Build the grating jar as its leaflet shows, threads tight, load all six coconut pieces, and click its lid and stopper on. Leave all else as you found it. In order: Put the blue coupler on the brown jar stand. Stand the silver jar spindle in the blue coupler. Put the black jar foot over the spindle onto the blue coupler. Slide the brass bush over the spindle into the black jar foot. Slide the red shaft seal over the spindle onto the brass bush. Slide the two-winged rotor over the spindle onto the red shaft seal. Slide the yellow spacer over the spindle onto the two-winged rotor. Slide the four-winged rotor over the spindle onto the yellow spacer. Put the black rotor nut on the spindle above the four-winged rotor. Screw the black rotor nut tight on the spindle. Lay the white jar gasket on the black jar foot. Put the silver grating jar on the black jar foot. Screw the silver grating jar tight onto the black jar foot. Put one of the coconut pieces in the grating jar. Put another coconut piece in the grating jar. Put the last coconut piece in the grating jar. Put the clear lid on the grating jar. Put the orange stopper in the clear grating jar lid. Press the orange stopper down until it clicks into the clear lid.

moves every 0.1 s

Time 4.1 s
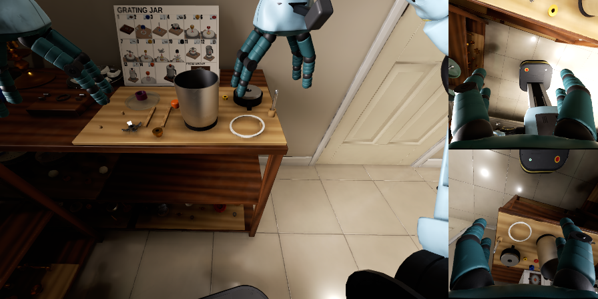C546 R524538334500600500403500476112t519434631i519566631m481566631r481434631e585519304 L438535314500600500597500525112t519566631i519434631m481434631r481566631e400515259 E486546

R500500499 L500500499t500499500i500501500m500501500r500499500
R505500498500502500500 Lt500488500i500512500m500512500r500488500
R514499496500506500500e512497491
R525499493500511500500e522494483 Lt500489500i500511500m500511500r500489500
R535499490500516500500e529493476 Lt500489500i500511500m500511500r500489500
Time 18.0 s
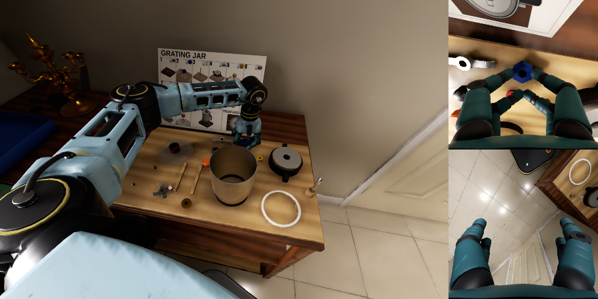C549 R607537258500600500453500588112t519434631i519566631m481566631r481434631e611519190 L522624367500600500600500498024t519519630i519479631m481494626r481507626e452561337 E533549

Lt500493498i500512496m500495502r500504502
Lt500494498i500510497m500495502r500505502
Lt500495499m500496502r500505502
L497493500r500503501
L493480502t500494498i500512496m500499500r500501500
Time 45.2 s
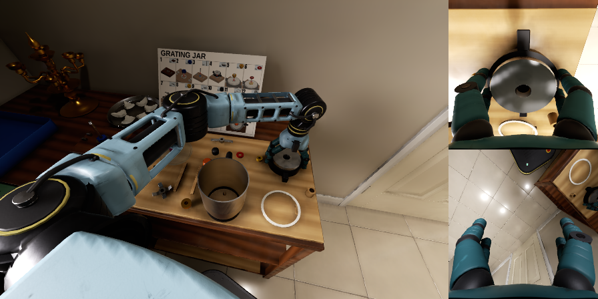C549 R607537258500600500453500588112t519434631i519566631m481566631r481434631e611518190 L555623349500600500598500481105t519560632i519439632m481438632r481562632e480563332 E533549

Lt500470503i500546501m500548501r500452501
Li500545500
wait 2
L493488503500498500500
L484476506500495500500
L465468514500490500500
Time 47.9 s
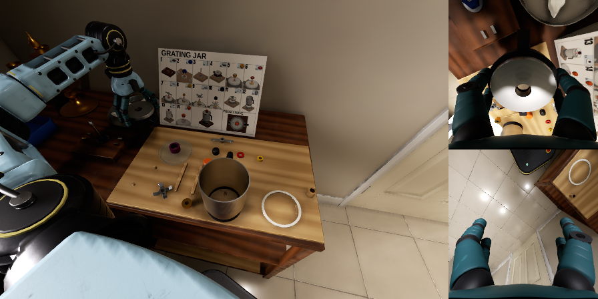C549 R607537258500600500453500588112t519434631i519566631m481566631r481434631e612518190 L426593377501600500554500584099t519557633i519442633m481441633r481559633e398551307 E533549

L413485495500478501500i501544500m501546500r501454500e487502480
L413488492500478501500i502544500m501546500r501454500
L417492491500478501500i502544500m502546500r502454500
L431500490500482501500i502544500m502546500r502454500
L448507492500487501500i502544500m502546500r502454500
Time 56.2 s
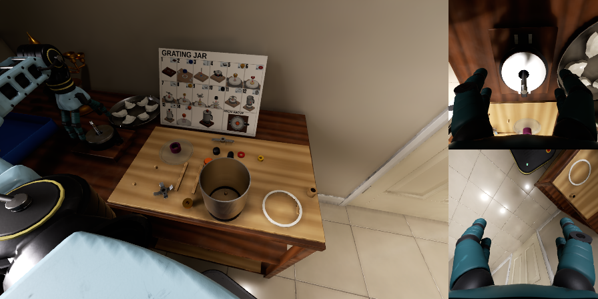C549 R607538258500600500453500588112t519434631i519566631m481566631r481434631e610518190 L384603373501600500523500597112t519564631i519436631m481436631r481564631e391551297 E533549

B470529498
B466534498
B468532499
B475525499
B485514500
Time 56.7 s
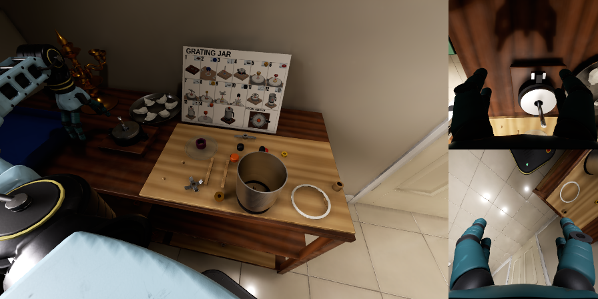C549 R608536258501600500453500588112t519434631i519566631m481566631r481434631e614518191 L385605374502600500523499597112t519564631i519436631m481436631r481564631e395551298 E533549

hold
hold
hold
hold
hold
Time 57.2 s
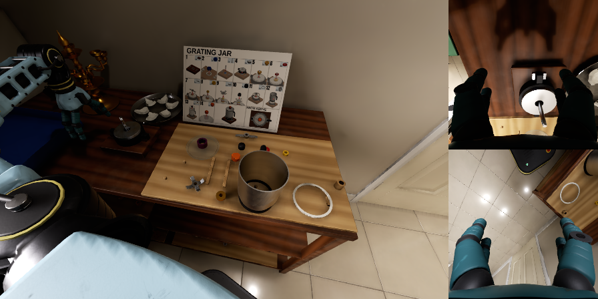C549 R607538258500600500453500588112t519434631i519566631m481566631r481434631e611518191 L384603374501600500523500597112t519564631i519436631m481436631r481564631e392551298 E533549

hold
hold
hold
hold
hold
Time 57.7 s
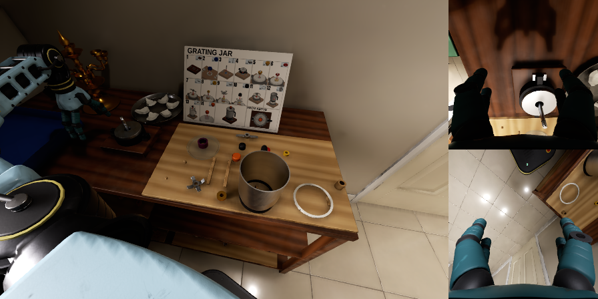C549 R607537258500600500453500588112t519434631i519566631m481566631r481434631e612518191 L384604374501600500523500597112t519564631i519436631m481436631r481564631e393551298 E533549

hold
Lt500502499i500498499m500498499r500502499
Lt500510496i500490496m500490496r500510496
Lt500520490i500480489m500480489r500521490
Lt500525485i500474484m500474484r500526484
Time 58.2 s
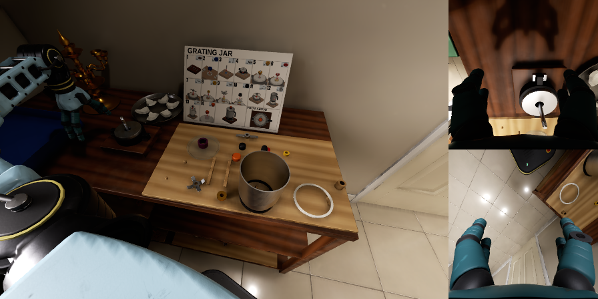C549 R607537258500600500453500588112t519434631i519566631m481566631r481434631e612518191 L384604374501600500523500597112t519574627i519427628m481427628r481573628e393551297 E533549

Lt500520486i500478485m500478485r500522485
hold
hold
hold
hold
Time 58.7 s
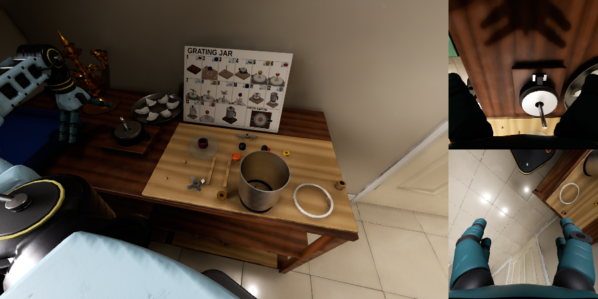C549 R607537258500600500453500588112t519434631i519566631m481566631r481434631e612518191 L384604374501600500523500597112t519594613i519406613m481406613r481594613e393551297 E533549

L513492494500504500500t500488508i500512508m500512508r500488508
L527484489500508500500t500496504i500507505m500506505r500494505
L546476481500514500500t500496503i500504502m500504502r500497502
L561472474500518500500t500496502i500503501m500502501r500497501
L573475470500521500500t500498501i500504502m500503501r500497501e494500484
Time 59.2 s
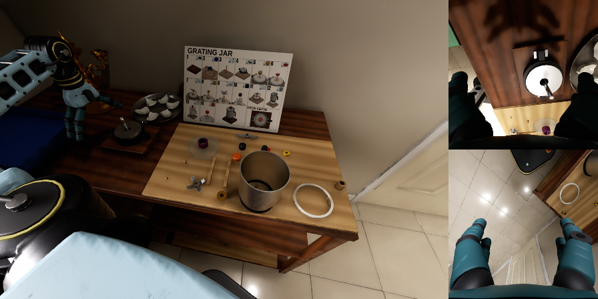C549 R607537258500600500453500588112t519434631i519566631m481566631r481434631e612518191 L400597368500600501538499593112t519585619i519414619m481413618r481587618e391551293 E533549

L579481467500523500500t500496502i500505503m500504503r500496502e496502489
L582486466499524499500t500497501m500504502r500496502e499502497
L583489466499525499500t500492504i500512507m500511506r500488507e502502506
L583490466499525499500t500499501i500501501m500502501r500498501
L583490465499525499500
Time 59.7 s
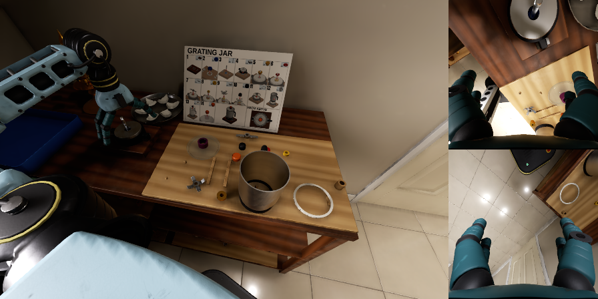C549 R607537258500600500453500588112t519434631i519566631m481566631r481434631e612518191 L432591356500600501566499575112t519581622i519421623m481420623r481579623e390551292 E533549

L584490465499525499500i500496497
L584490465499525499500t500501499
L583491465499525499500
L583491465499525499500
L583491465499525499500
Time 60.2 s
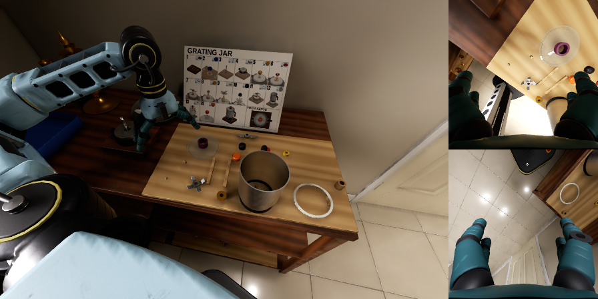C549 R607537258500600500453500588112t519434631i519566631m481566631r481434631e612518191 L466588342499600501588500548112t519582621i519418621m481418621r481582621e398551307 E533549

L583490465499525499500e552498557
L584490465499525499500e562495557
L583491465499525499500
L583492465499525499500
L583494465499526499500
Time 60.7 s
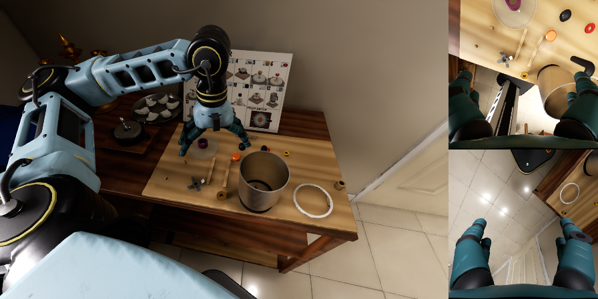C549 R607537258500600500453500588112t519434631i519566631m481566631r481434631e612518191 L499584329499600500599501516112t519582621i519418621m481418621r481582621e422549329 E533549

L584496465499525499500
L581499466500524499500
L566507472500520499500e569498510
L547513479500515499500e550499503
L527513487e526502501
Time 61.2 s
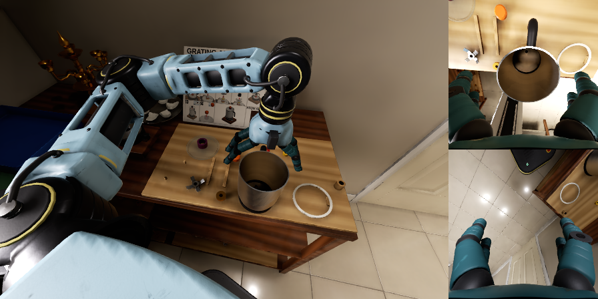C549 R607538258500600500453500588112t519434631i519566631m481566631r481434631e611518190 L525586319498600500599502488112t519582621i519418621m481418621r481582621e453548337 E533549

L512508493500504498500
hold
hold
hold
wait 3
L498500501
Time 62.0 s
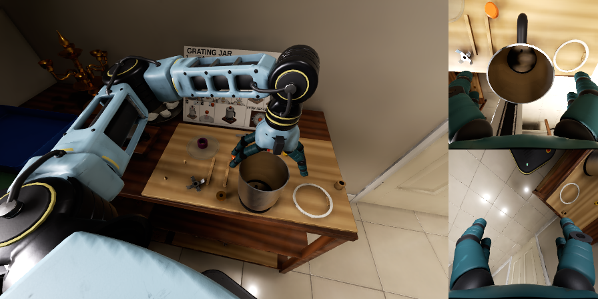C549 R607537258500600500453500588112t519434631i519566631m481566631r481434631e611518190 L528587317500600500599500485112t519582621i519418621m481418621r481582621e456548337 E533549

hold
hold
hold
hold
L496508498
L495515498
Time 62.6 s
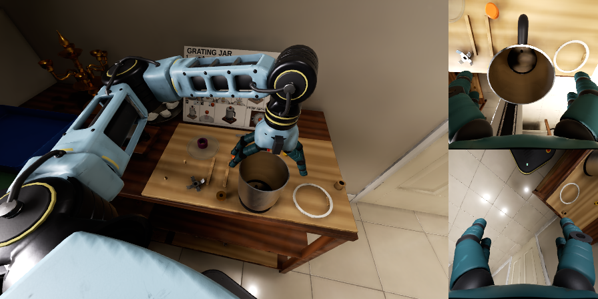C549 R607537258500600500453500588112t519434631i519566631m481566631r481434631e611518190 L528588318500600500599500485112t519582621i519418621m481418621r481582621e456549337 E533549

L495520498
L496521499
L497520499
L498520499
L499519499
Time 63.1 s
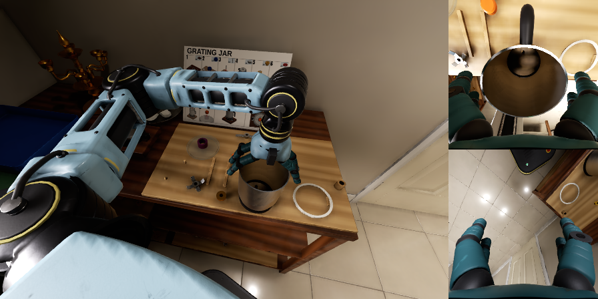C549 R607537258500600500453500588112t519434631i519566631m481566631r481434631e611518190 L527596317500600500599500485112t519582621i519418621m481418621r481582621e454553338 E533549

L499518499
L499513499
hold
L499503500
hold
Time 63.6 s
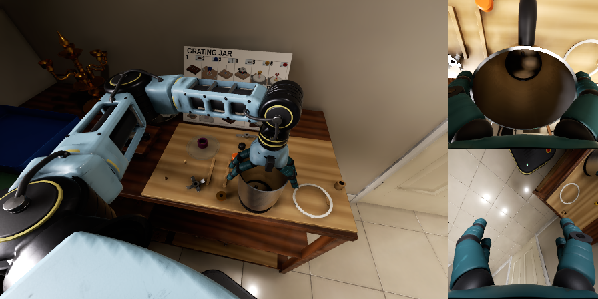C549 R607537258500600500453500588112t519434631i519566631m481566631r481434631e611518191 L527601317500600500599500485112t519583621i519418621m481417621r481583621e453555338 E533549

hold
Lt500499501m500501500
Lt499500500i500513508m500499499
hold
Lt500497502i500505503m500506504r500494504
Lt501486507i500516506m500521510r500477510
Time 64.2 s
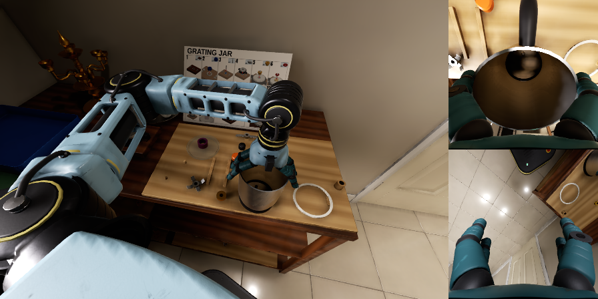C549 R607537258500600500453500588112t519434631i519566631m481566631r481434631e611518191 L527601317500600500599500485112t518583621i519422624m481419622r481583621e454555338 E533549

Lt501475511i500532510m500537513r500461514
Lt500473510i500539510m500540511r500456512
Li500537509m500538510r500458511
Li500537509r500460511
L499501500
L503498503
L509495506
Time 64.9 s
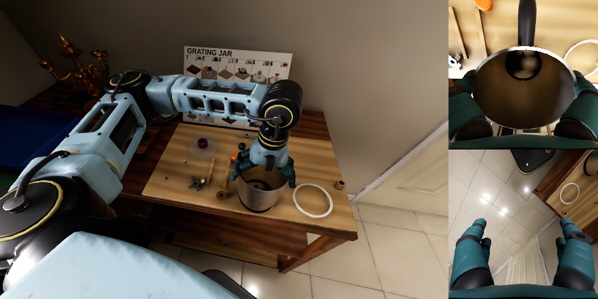C549 R607537258500600500453500588112t519434631i519566631m481566631r481434631e611518191 L527601317500600500599500485112t519575624i519427625m481425624r481576623e454555338 E533549

L517495510
L521496511
L517499508
L510503504
hold
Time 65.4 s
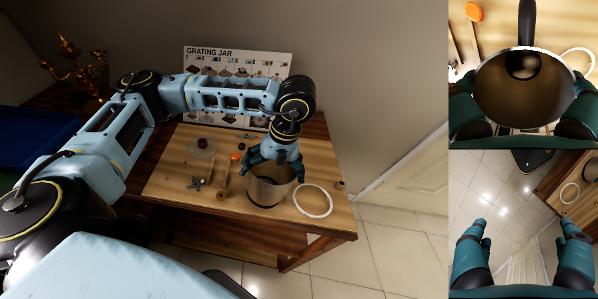C549 R607537258500600500452500588112t519434631i519566631m481566631r481434631e611518190 L534601321500600499599500485112t519575624i519426625m481425624r481576623e459554337 E533549

hold
L500502500
hold
Li500536508m500537509r500460510
hold
L500503500t500490505i500517507m500518507r500480508
Lt500501500i500499500m500499500r500501500
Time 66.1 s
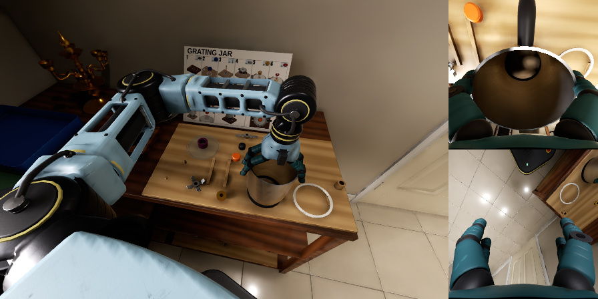C549 R607537258500600500453500588112t519434631i519566631m481566631r481434631e612518191 L534601321500600500599500485112t519575624i519426624m481425624r481576624e460555338 E533549

Li500499500m500499500
hold
Lr500498501
Lt500498501r500498501
Li500504502m500504502
Lt500497501r500497501
L500501500i500505503m500505503r500497502
L500494500i500506503m500505503r500497502
L500485500t500497502m500506504r500497502
L499477500i500506504r500496502
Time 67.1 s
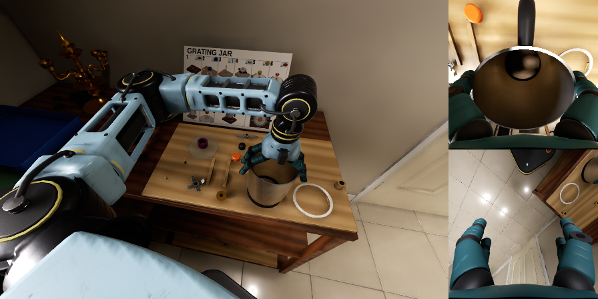C549 R607537258500600500453500588112t519434631i519566631m481566631r481434631e611518190 L534600321500600500599500485112t519577623i519424624m481423623r481579622e460554337 E533549

L499472499i500505503m500506503r500496502
L498472499i500501501r500499500
L499474499t500503499i500496498m500498499r500502499
L499478499t499505498i500493497m500493497r500505498
L499482500t499506497i500492496m500492496r500505498
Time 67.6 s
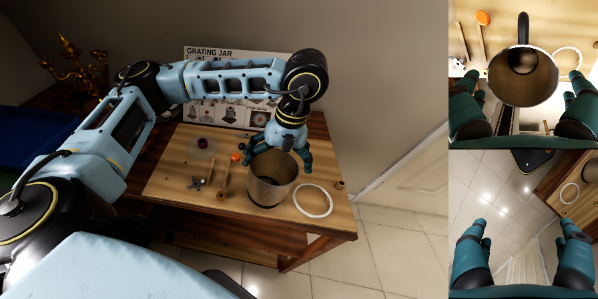C549 R607537258500600500453500588112t519434631i519566631m481566631r481434631e611518190 L534589321500600500599500485112t519577624i519425625m481425625r481577623e461550337 E533549

L499488500m500493496r500504498
L499493499t500503498i500496497
Lr500502499
Li500498499
hold
Lt500501500
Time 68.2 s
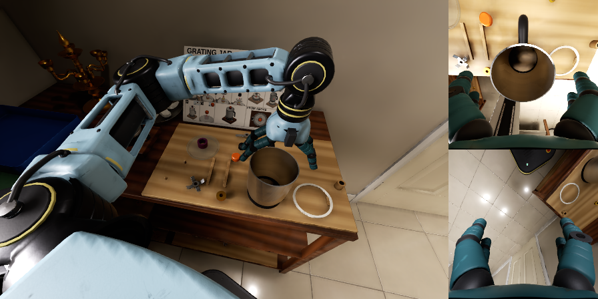C549 R607537258500600500453500588112t519434631i519566631m481566631r481434631e611518190 L534586321500600500599500485112t519581621i519419621m481419621r481582621e461548337 E533549

Lt500500501i500500501r500499501
Lt500496503i500504503m500504503r500495503
Lt500490507i500510507m500510507r500490507
Lt500486509i500514509m500514509r500486509
Lt500488507i500513508m500512508r500488508
hold
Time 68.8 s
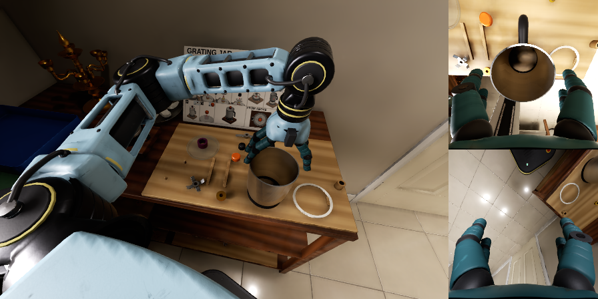C549 R607537258500600500453500588112t519434631i519566631m481566631r481434631e611518190 L534586321500600500599500485112t519568630i519431630m481431630r481569630e461548337 E533549

Li500504502m500504502
hold
Lr500499500
L497496500500503500500t500488500i500512500m500512500r500487500
L493491500500509500500i500512500m500512500e494493500
L488488499500518500500t500489500i500511500m500511500e490485499
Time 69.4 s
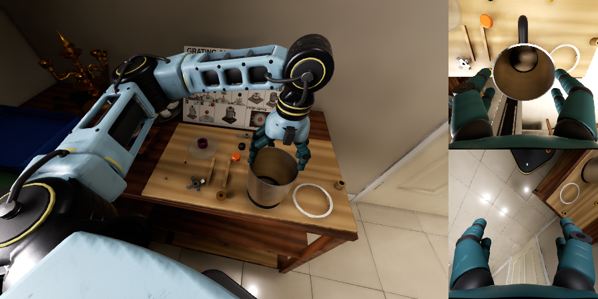C549 R607537258500600500453500588112t519434631i519566631m481566631r481434631e611518190 L533585321500600500598500480096t519556631i519443632m481444631r481556632e461548337 E533549

L483490498500527500500t500489499i500510499m500511499r500490499e483488500
L479493498500533500500t500489500i500510500m500511500r500490500e481493500
L476496498500537500500t500488500i500511500m500511500r500489500
L475498498500539500500t500488500i500511500m500512500r500489500
L475498497499539500500t500488500i500511500m500511500r500489500
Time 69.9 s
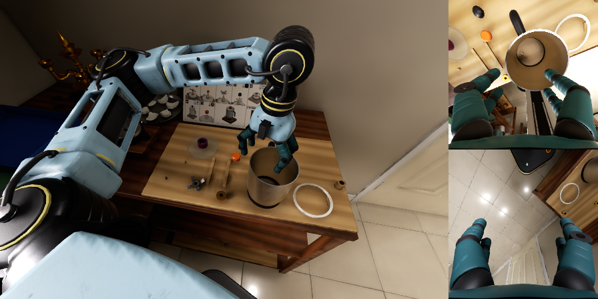C549 R607537258500600500453500588112t519434631i519566631m481566631r481434631e611518191 L525582321500600500577500437065t519539631i519458631m481459631r481542631e453545337 E533549

L476498497499539500500t500488500i500511500m500511500r500489500
L476499498500539500500t500495500i500511500m500510500r500489500
L476499498500539500500t500496500i500505500m500505500r500495500
L476500498500539501500i500505500m500505500r500495500
L475500498500539501500t500496499i500504499m500504499r500496499
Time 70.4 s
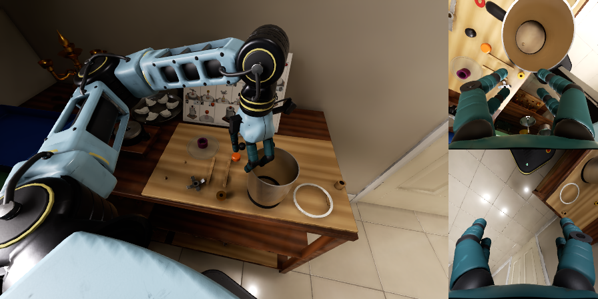C549 R607537258500600500453500588112t519434631i519566631m481566631r481434631e611518191 L516582320501600500533500406045t519530631i519468632m481469631r481531631e444547337 E533549

L475500497500540501500t500492499i500511498m500510498r500490498
L475501497500540500500t500500501i500502500m500501500r500498500
L476501498500539500500t500502500
L476501498500539500500e477501493
L476501498500539501500t500502500i500498500r500502500
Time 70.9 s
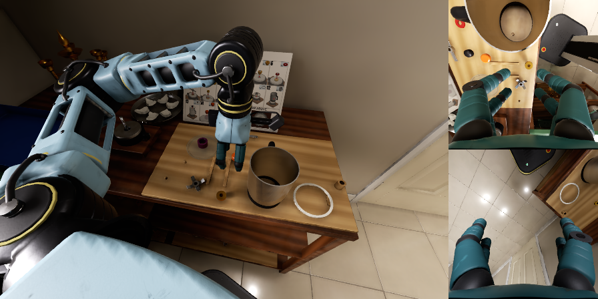C549 R607537258500600500453500588112t519434631i519566631m481566631r481434631e611518191 L507582319501600500483500401040t519528631i519472631m481472631r481528631e435549335 E533549

L476502497500539501500
L476502497499539501500
L478503497499536500500
L481504498500531500500
L486504499500523500500
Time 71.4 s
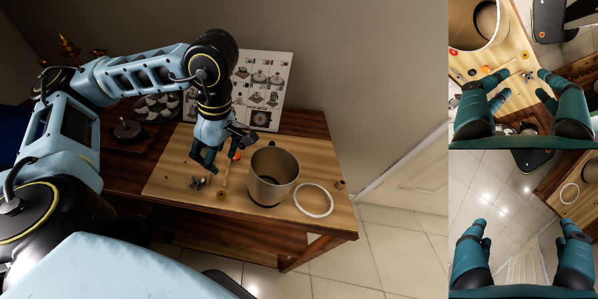C549 R607536258500600500452500588112t519434631i519566631m481566631r481434631e611518191 L497583318501600500434500425042t519529631i519471631m481471631r481529631e426550331 E533549

hold
L496501499
hold
hold
hold
L499512499
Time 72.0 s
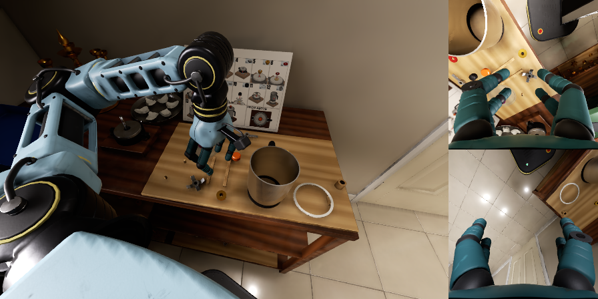C549 R607536258500600500453500588112t519434631i519566631m481566631r481434631e611518191 L496584318500600500428500431042t519529631i519471631m481471631r481529631e424550330 E533549

L500526499
L500540499
L499548499
L499552499
L499553499e493515495
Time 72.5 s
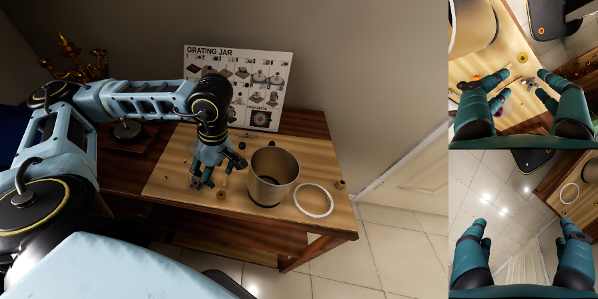C549 R607536258500600500452500588112t519434631i519566631m481566631r481434631e611518191 L496599318500600500428500430042t519529631i519471631m481471631r481529631e422556329 E533549

L499549499e495512496
L498542498
L498529498
L499517499
hold
